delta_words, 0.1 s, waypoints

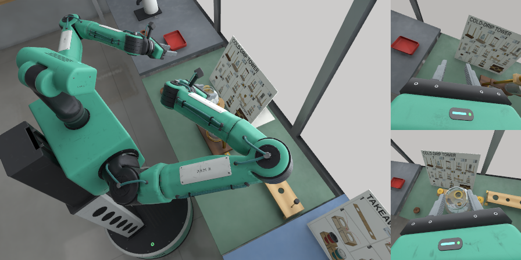R -19 795 620, 51 66 55, 73 1 -69, 55. L -188 865 928, 62 64 46, 60 -1 -80, 46. Base. Camera 1215, -7 87 49, 100 8 0

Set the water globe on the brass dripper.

R right 9 away 10 tipaway 0 close 10 L right 0 tipaway 0 B500499501
